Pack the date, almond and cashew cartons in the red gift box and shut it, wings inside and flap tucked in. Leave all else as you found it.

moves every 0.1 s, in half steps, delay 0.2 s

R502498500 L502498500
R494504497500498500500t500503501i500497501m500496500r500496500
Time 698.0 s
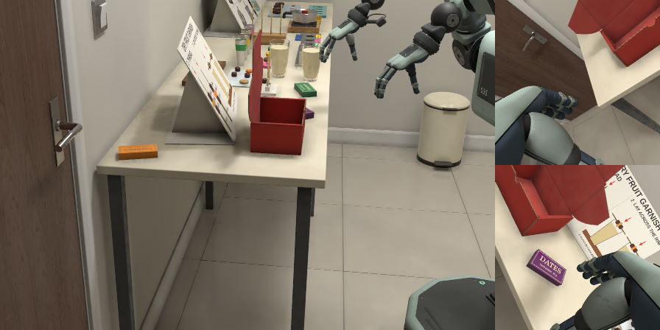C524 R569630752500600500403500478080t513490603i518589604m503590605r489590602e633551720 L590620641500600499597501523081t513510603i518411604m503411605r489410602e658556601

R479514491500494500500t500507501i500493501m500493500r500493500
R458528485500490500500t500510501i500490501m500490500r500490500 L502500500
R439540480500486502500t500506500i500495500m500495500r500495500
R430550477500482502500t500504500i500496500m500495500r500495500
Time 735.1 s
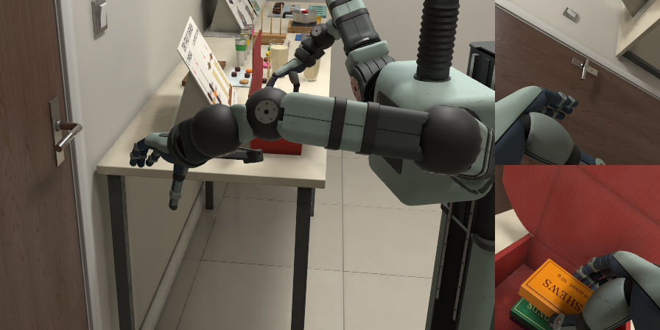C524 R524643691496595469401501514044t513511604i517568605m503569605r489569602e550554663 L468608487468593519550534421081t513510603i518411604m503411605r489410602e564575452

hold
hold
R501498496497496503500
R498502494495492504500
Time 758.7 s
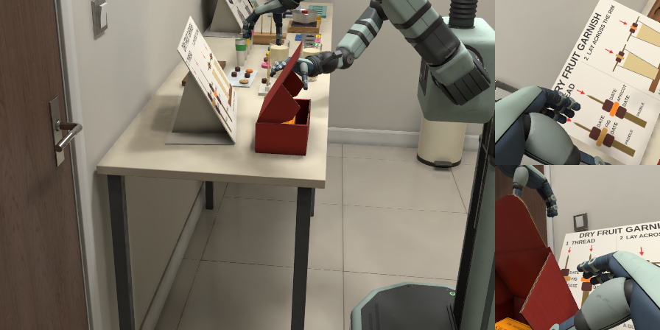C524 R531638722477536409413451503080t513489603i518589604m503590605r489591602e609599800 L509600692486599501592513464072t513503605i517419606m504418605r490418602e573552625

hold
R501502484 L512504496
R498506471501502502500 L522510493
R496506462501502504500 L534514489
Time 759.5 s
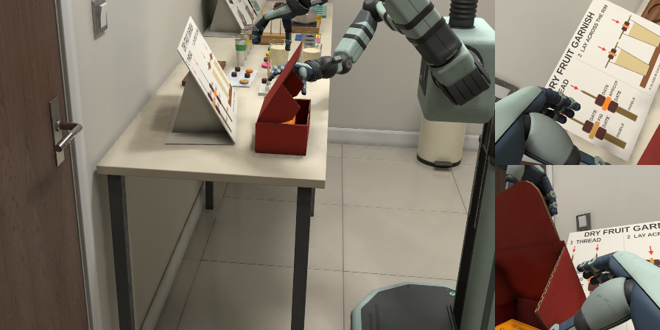C524 R530640715476536410414450503080t513489603i518589604m503590605r489591602e603600797 L517604691486599502592514463072t513503605i517419606m504419605r490418602e574551621

hold
hold
Rt500502500i500498500m500498500r500498500
Rt500505501i500495501m500495500r500495500
Ri500495501m500495500
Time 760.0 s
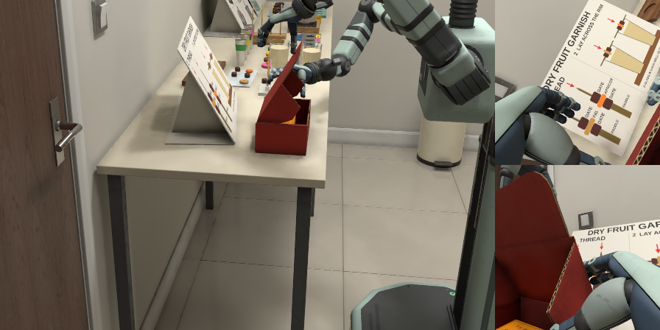C524 R530640712476536410414450504080t513489603i518589604m503590605r489591602e599600795 L519605691486599502592514463072t513503605i517418606m504418605r490418602e574552620

Rt500506501i500494501m500494500r500496500
Rt500504501i500498501m500499501r500496500
Rt500509502i500496501m500499501r500494500
Rt500513502i500493501m500498500
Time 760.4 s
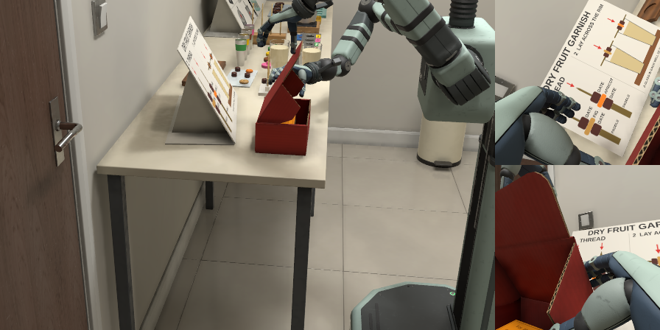C524 R530640712476536410414449503076t513495604i518583605m503584605r489585603e599600795 L519605691486599501592514463072t513503605i517419606m504418605r490418602e574552620

Rt500516502i500490502m500496500
Rm500497500
Ri500491501
Ri500490501
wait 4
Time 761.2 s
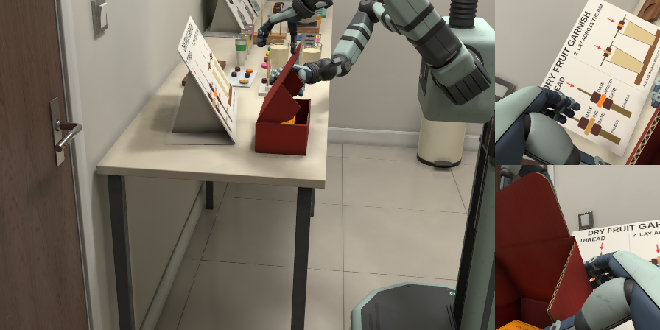C524 R530640712476536410414450503072t513498605i518582605m503583606r489581602e599600795 L519605691486599501592514463072t513503605i517418606m504418605r490418602e574552620

hold
R502500496 L504500495
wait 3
L512504496
L522512496
L528516494
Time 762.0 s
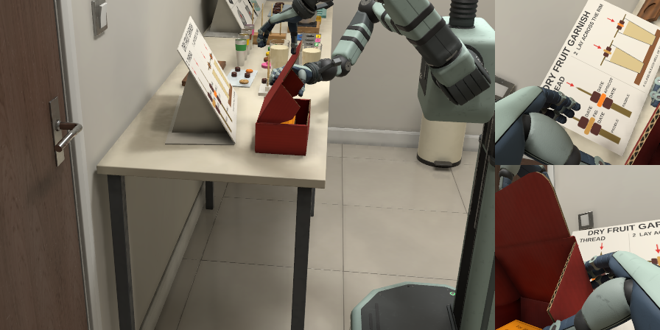C524 R530640712475535410414449504072t513498605i518583605m503583606r489582602e599600795 L519606690486599501592514463072t513503605i517418606m504418605r490418602e574552619

L529520495
L529524495t500501499
L529530495t500502499
Rt505514501r500496501 L525538496
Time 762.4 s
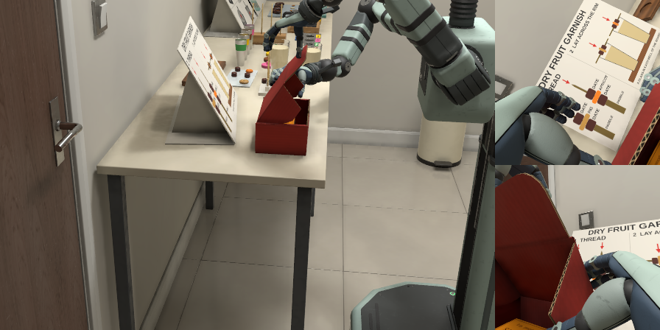C524 R530641712475536410414449503072t510498605i518582605m503583606r489582602e599600795 L524609690486599502592514463070t512501605i517418606m504418605r490418602e574552618

L520544497499502498500t501504499
Rt508514502i499493501 L512550496499502496500t501504499
L505552496500500493500t501501500i500501500m500502500r500501500
Rt509514502i498493501r500497500 L498550497498500491500i500502500r500502500
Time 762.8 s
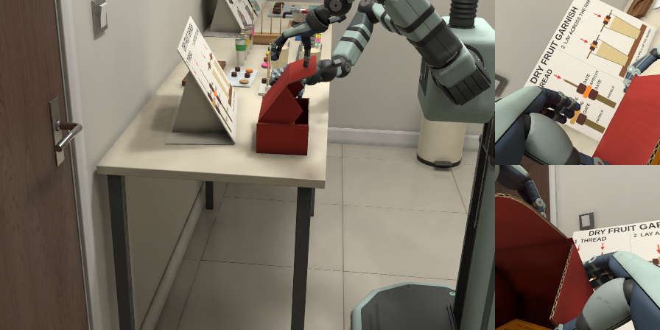C524 R530641712475535410414449503072t508497604i518581605m504583606r489583602e599601795 L528614689486599501592513463070t512501604i517419606m504418605r490418602e573552618

L496546498498500491500t500498500i500501500r500501500
L493542498500500493500t500499500i500501500m499500500r500503500
L490540497501500494500t500494501i500501500m500501500r500504500
L486534498501500494500t500490501i500505501m500504500
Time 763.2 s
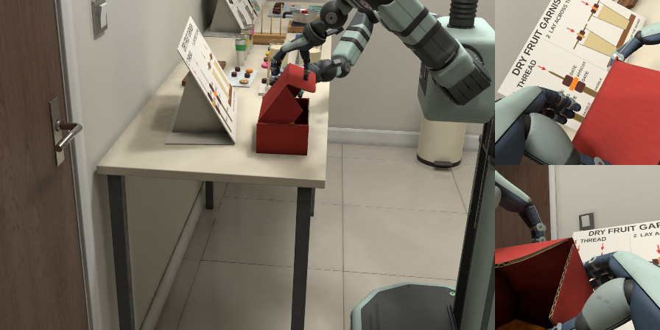C524 R530641712475535410414449503072t511497605i518581605m504583606r490582602e599601795 L528625689493600500593507463068t513501604i517420606m504420605r490419602e570556619

R503496498t504510501i499495501 L483528498501500494500t500491501i500503500m500503500r500505500
Rt501503500i500498500m500499500r500499500 L486520498499500496500m500502500
Rt498499500i501500500m500501500r500501500 L490516497
Rt498499500 L494508499t500495500i500502500m500502500r500503500
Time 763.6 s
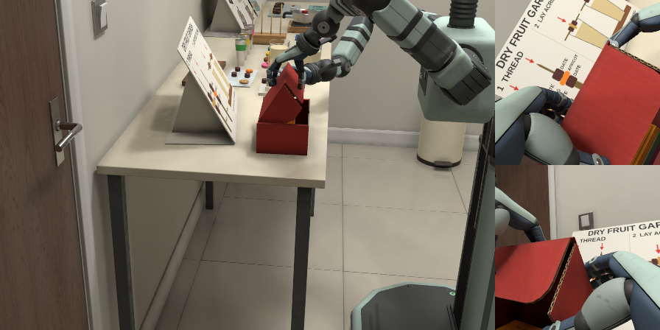C524 R529640712475535410414449504072t514498605i517582605m503582606r489582602e599600795 L526631689498600500593502463060t512495605i517423606m503423605r490423602e566560620

Rt499499500i500501500m500502500r500502500
hold
Rt501498500i500503500m500504500r500504500 Lt500503500i500500499r500497500
Rt501494499i501506499m500505500r500506500 L500502497502500499500t501504500
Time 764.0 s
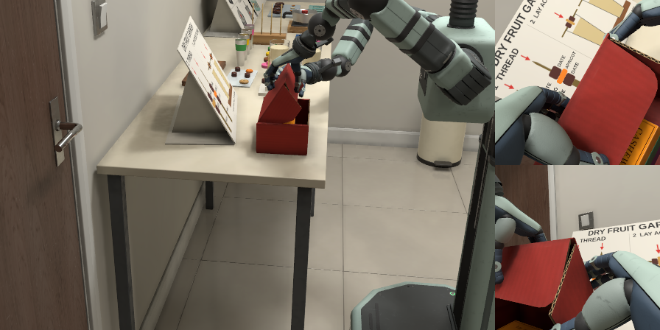C524 R530640712476535410414449503076t512495604i517584605m503584606r489583602e599600795 L524633689499600500593501463056t512494605i517425606m503425605r490427602e565561620

Rt502493499 Lt501504499i500499500e493510498
Rt502495498 L500500497500500500500t500502499
Rt501498499
Rt499500500 Lt499498500
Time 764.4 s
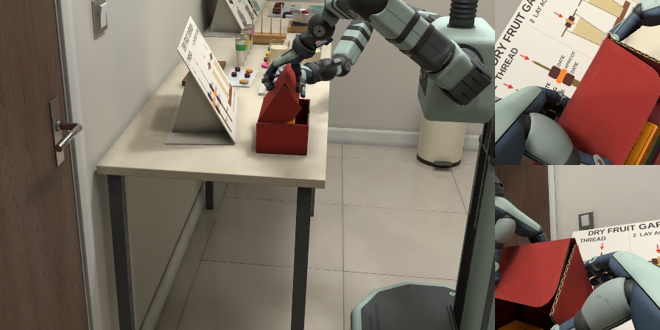C524 R530640712476535410414449503080t512490603i518589604m503588606r489589602e599600795 L524633689499600500593501463061t513499605i517425605m503425605r490425602e565561620

hold
Rt500501501 Lt499497500
Lt499496500
hold
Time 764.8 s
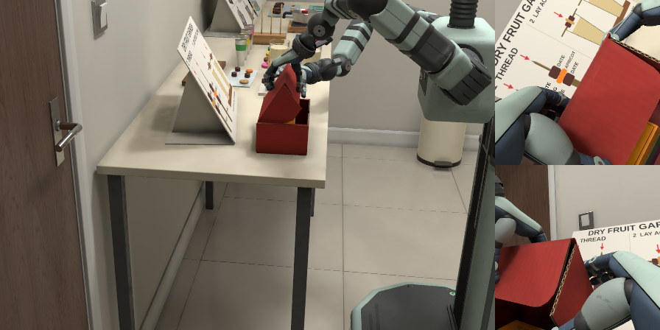C524 R530640712476536410414449503080t512488603i518590604m503589606r489589602e599600795 L524633689499600500593500463063t513500604i517424606m503425605r490424602e565562620

Rt500501500i500499500
R502498503 Lt499496501i500501500
R508494527
R514484552 L502502499501500502500
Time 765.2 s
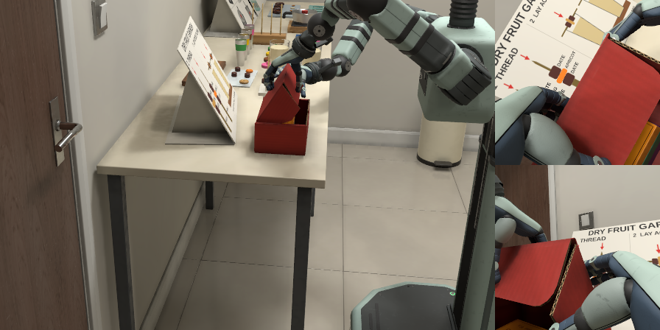C524 R530640712476536410414449503080t513489603i518589604m503589606r489589602e599600795 L524633689499600500593501463061t513498604i517424606m503425605r490424602e565562620

R521466567 L506504501502498509500
R524450567 L511508502502496516500t499496500
R521450554 L517512502501498522500
R516462538 L520518500502498526500
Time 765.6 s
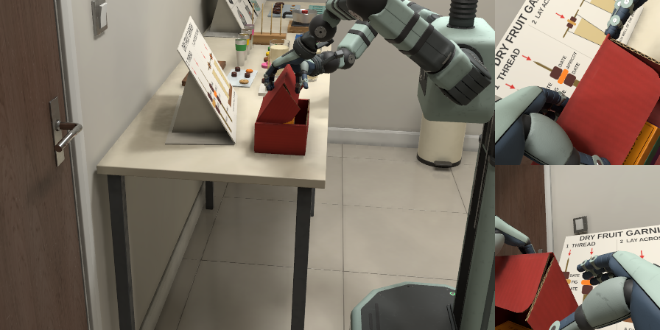C524 R533635723475535410414449504080t513490603i518589604m503589606r489589602e609598800 L524634689496600500593504464060t512497605i517424606m503425605r490424602e565561620

R508480517 L520522497503500530500t502496500
L522524496503500530500i501502500
L522524496503500530500
L520526497501500532500t502498501e507496575
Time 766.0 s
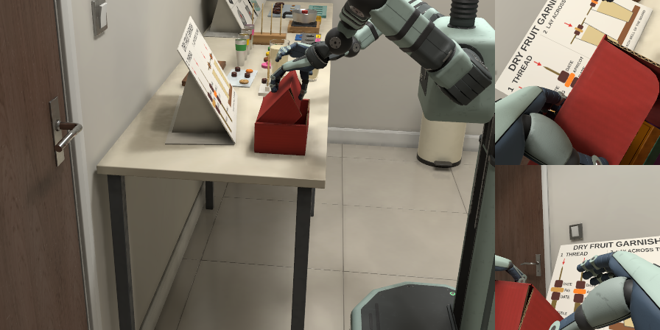C524 R535629730475536410414449503080t513490603i518589604m503589606r489589602e622598804 L527636690479598502591520465060t511496604i517423605m503425605r490424602e566560624

Re501506502 L519526498503500530500e519492594
R504498499 L517522499501500522500t502500501m500498500r500498500e524494587
L516514498500500500500t502500500i500502500e512494526
L513506497499500478500t502502500i500501500m500496500r500497500
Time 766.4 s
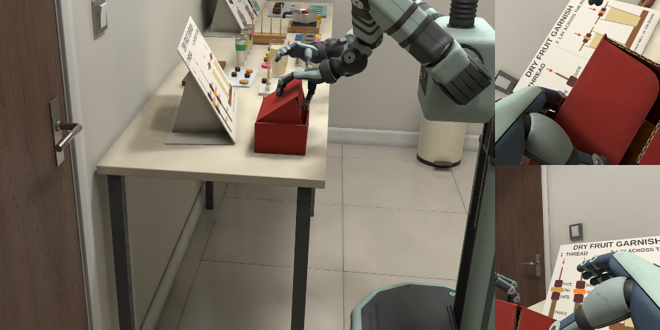C524 R535629730476536410414449503080t513490603i518589604m503589606r489589602e622598804 L530642689457590504584542466060t512496605i518422605m503425605r490424602e568559638

L512504496497500467500t502502500r500497500
L513504497498502464500t501502500i501502501m500497500r500497500
L514506499496502462500t500502500m500497500
L514510499496502462500t499502500
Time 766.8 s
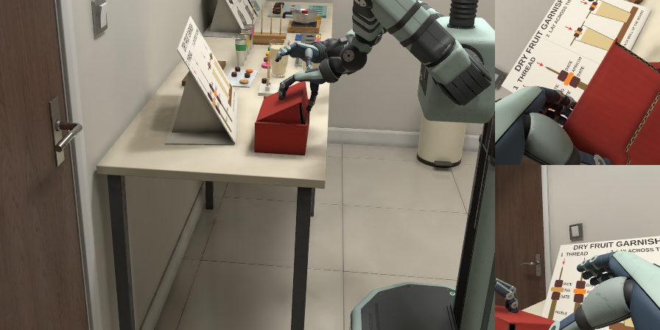C524 R535629730476536410414449503080t513490603i518589604m503589606r489589602e623599804 L533643689467594503588532466067t514499605i518419604m503420605r490421602e569557636

L513514500497502467500m501500500r500499500
L507516500498500474500t499501500i500504501
L503514498498500481500i500503501m501502500
L503514498499500486500
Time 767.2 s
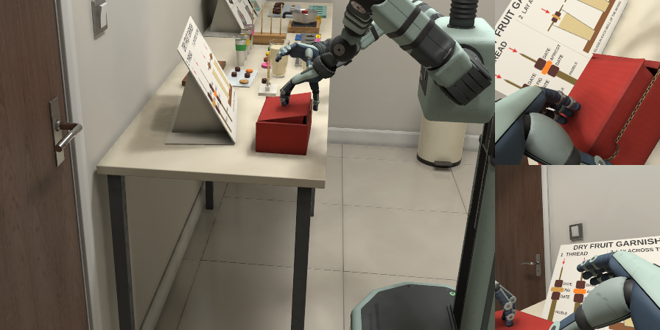C524 R535629730476536410414449503080t513490603i518589604m503589606r489589602e623599804 L536645689494600501593506464071t513502605i518419605m503417605r490419602e567559627

L503512498500500490500m501503501
L503508498499500496500i499500500m501504501
L502506496i500498500m501505501
hold
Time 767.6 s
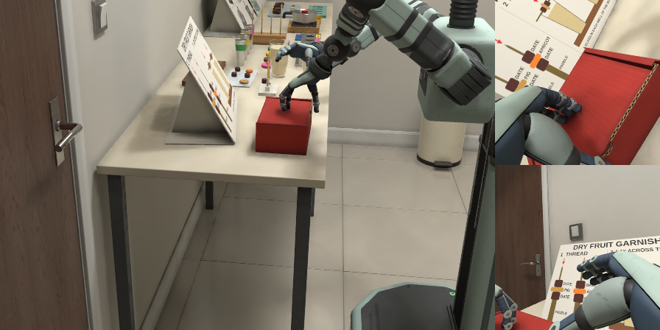C524 R535629730476536410414449503080t513490603i518589604m503589606r489589602e623599804 L536647689503600500594498465071t513502605i518422606m503417605r490419603e565561625

Lm500505501
L503506498i500499499m500506501
L503502498t500503500i500496499m500502501r500496500
L505486496t500507499i500493499m501498501r500493500
L504466492t500508498i500492499m501494501r500493500
L504440479m500493500r500495499
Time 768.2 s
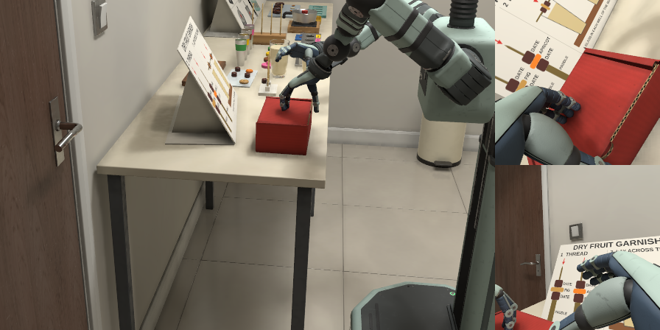C524 R535629730476536410414449503080t513490603i518589604m503589606r489589602e623599804 L536647689503600500593497464074t513504605i518418605m503417605r490417603e565561625

L506428462e528472448
L511436439t500501500r500498500e531480429
L513448422r500499500e534488416
L514456416
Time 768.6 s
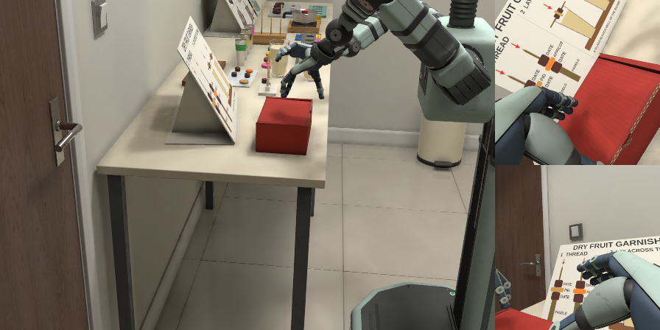C524 R535629730476536410414449503080t513490603i518589604m503589606r489589602e623599804 L537637686503600500593497465081t513510603i518411604m504411606r489411602e570556619

L512460420
L510470437
L507478457
L506488478
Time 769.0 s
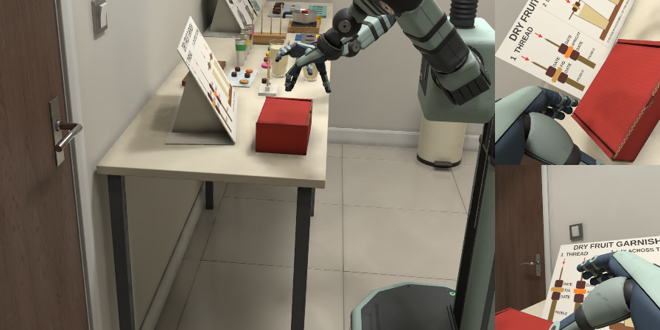C524 R535629730476536410414449503080t513490603i518589604m503589606r489589602e623599804 L540626667503600500594497465081t513511603i518411604m504411606r489410602e578554600

hold
hold
L502500499
hold
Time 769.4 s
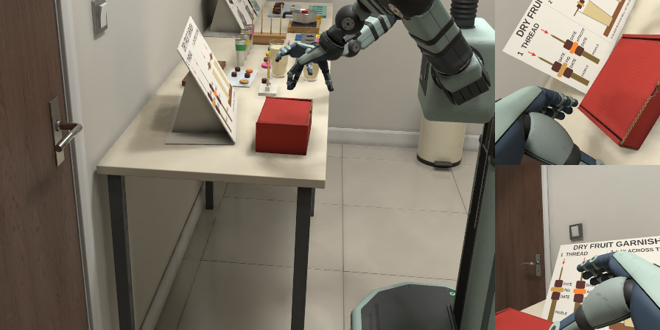C524 R535629730476536410414449503080t513490603i518589604m503589606r489589602e623599804 L540624664503600500593497465081t513511603i518411604m504411606r489410602e581554594

hold
hold
hold
hold
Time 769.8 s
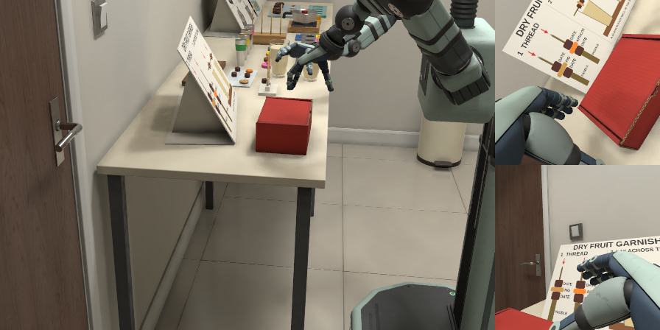C524 R535629730476536410414449503080t513490603i518589604m503589606r489589602e623599804 L540624664504600500593497465081t513511603i518411604m504411606r489410602e581554594

hold
hold
hold
hold
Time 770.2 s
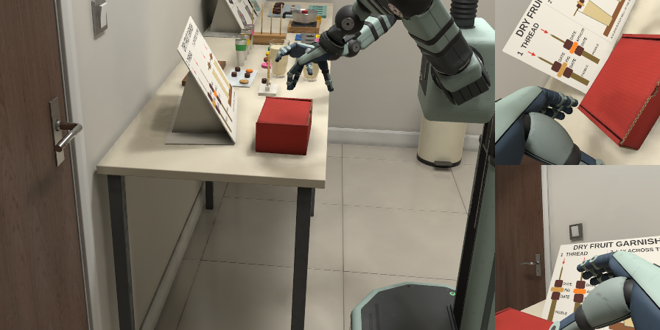C524 R535629730476536410414449503080t513490603i518589604m503589606r489589602e623599804 L540624664504600500593497465081t513511603i518411604m504411606r489410602e581554594

done
